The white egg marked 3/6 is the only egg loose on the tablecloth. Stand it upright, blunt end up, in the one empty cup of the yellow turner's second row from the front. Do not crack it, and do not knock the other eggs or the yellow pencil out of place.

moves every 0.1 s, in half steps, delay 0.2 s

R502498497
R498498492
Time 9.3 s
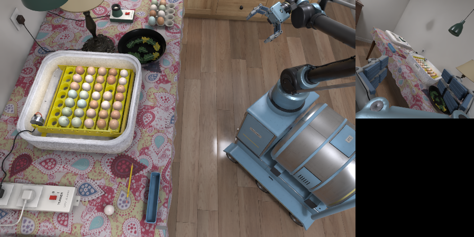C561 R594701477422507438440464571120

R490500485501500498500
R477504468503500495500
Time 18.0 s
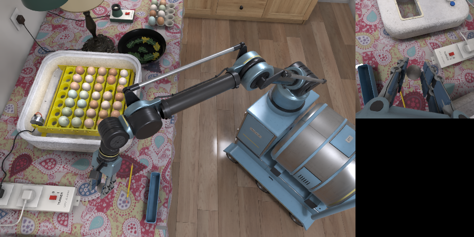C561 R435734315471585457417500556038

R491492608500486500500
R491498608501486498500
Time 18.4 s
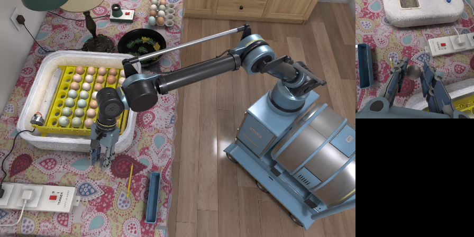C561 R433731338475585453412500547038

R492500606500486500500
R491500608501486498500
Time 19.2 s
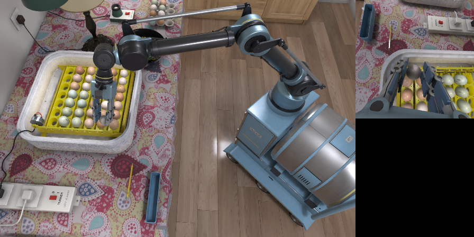C561 R430731384485585449404499527038

R491502608500486500500
R491504608502488501500
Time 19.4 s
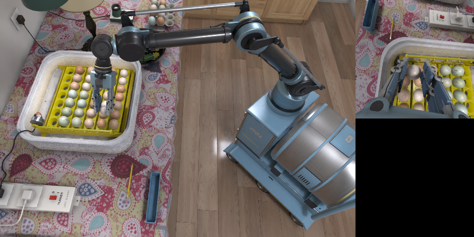C561 R429731396488585449403500523038

R491510608501492498500
R492518602501496498500
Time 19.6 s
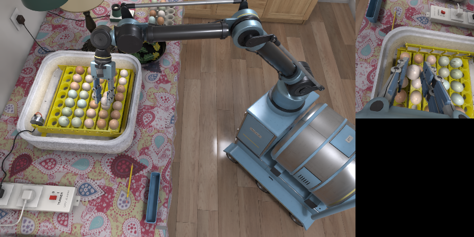C561 R428732407490585448402500518038

R492528594
R494532575
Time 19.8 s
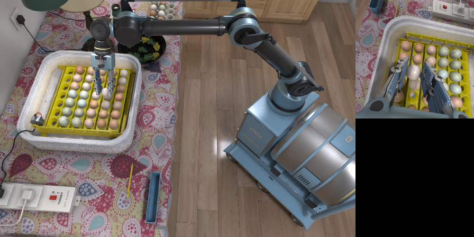C561 R427733419492585448401500515038

R496534555
R498528531
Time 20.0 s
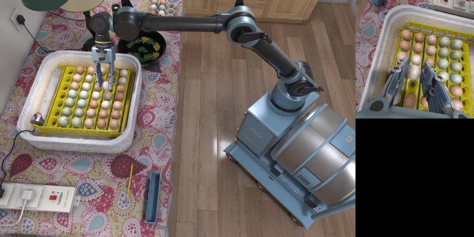C561 R426736429493585448401500514038

R500518516
R500508504
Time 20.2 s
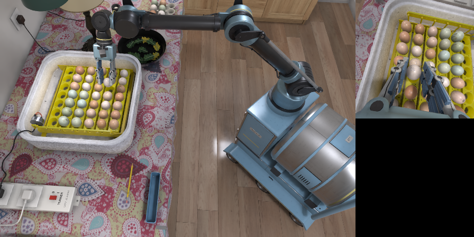C561 R425740436493585448401500514038

hold
R501498498
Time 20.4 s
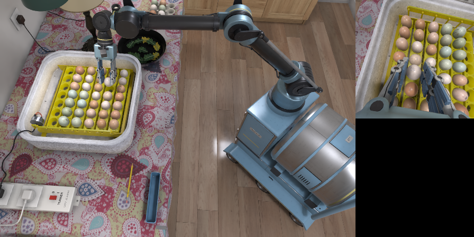C561 R425742438493585448401500514038

hold
R501498498
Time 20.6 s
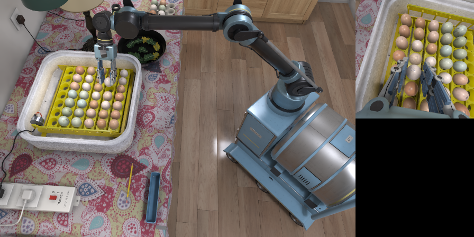C561 R425742438493585448401500514038

R498508499500498500500
R495518501500494500500
R492532502502492501500
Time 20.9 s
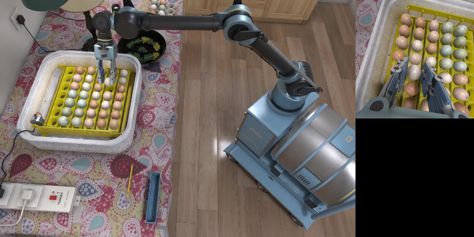C561 R425742438493585448401500514038

R493538500502490501500
R497536498
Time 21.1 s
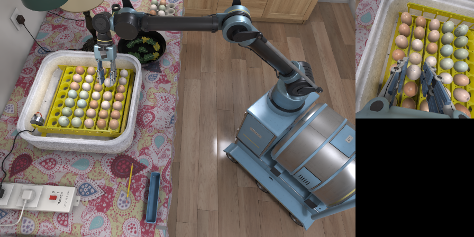C561 R424745438494585448401500513038

R500528500
R503520499
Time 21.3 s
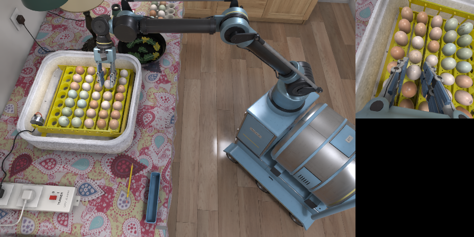C561 R423749439495586448400500509038

R501516498
R501510498
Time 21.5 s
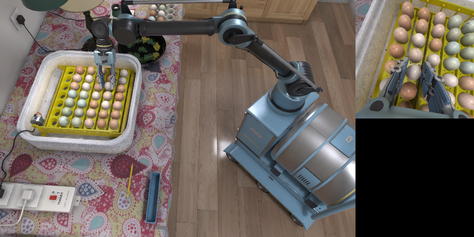C561 R423752439496586448400500508038

R501506498500498500500
hold
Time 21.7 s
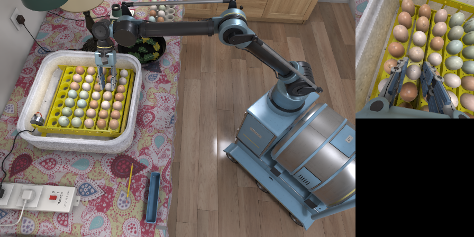C561 R423754439495586448400500508038

R501500498500500500500
hold
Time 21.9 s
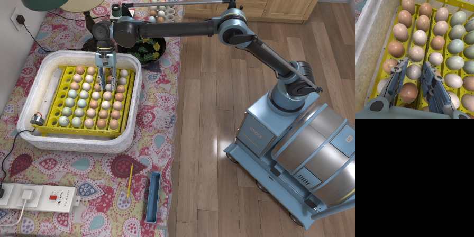C561 R423755439496586448400500508038

hold
R501498498500500500503
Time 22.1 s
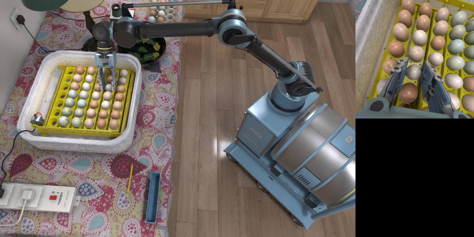C561 R423756439496585448400500508038

hold
R501496498
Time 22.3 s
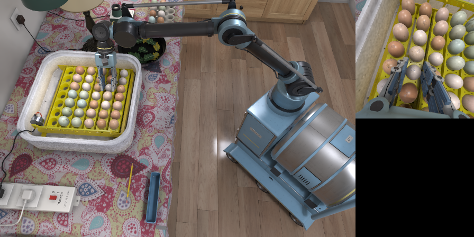C561 R423756439496585448400500508038

R502486501
R503474502
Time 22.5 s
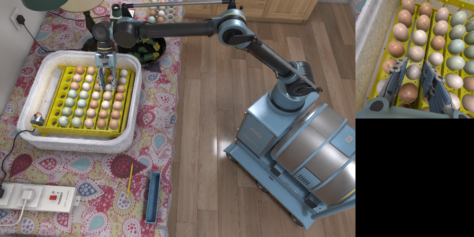C561 R423756439496585448400500508042

R504452505500502500500
R509430505500506500526
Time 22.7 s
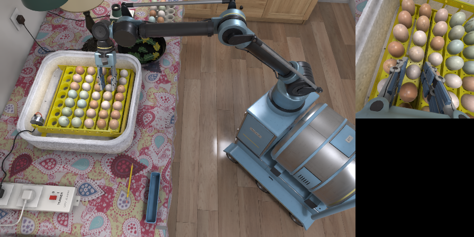C561 R423754439496585448400500508042

R527416509500516500500
R548414509499526502540
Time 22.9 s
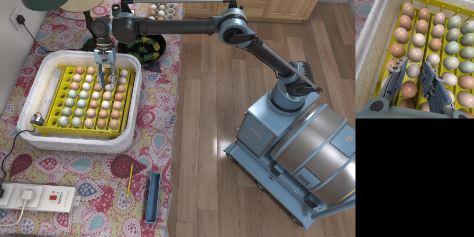C561 R424749440496585448400500509042

R558422508499524502534
R553436505502514501516
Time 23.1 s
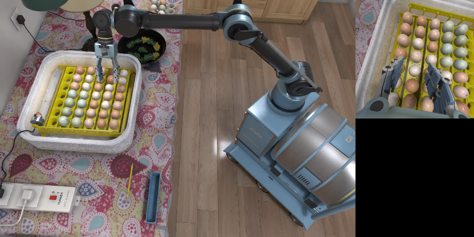C561 R427740441492585449401500516073

R536456505
R524470502500502500500
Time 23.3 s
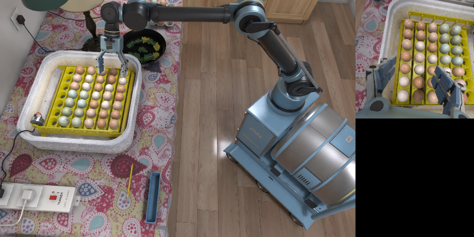C561 R433732442487585449403500523099

R512486500
hold
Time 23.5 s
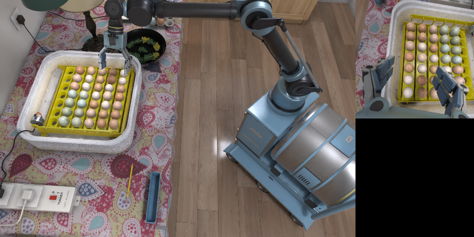C561 R436728442487586450403499525100

R501500498
hold
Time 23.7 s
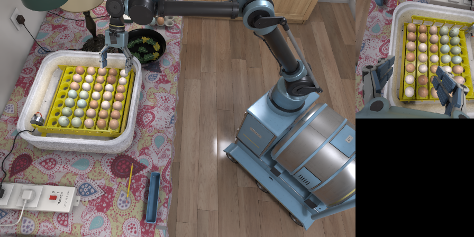C561 R437727442486585450403499525100

hold
hold
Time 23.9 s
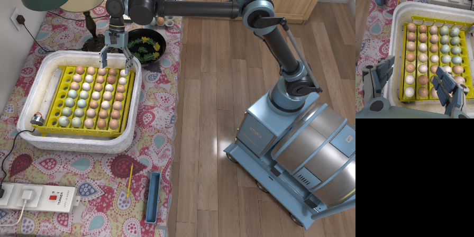C561 R437727442487585450403500525100

hold
hold
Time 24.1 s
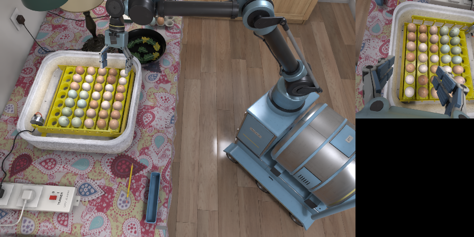C561 R437727442487585450403500525100

hold
hold
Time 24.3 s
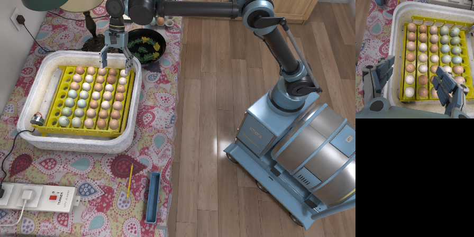C561 R437727442487585450403500525100

hold
hold
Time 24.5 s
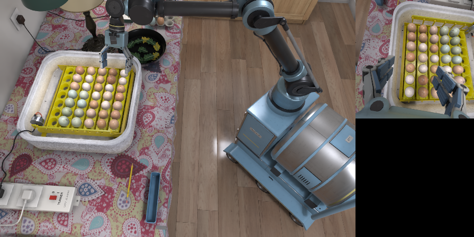C561 R437727442487585450403500525100

done
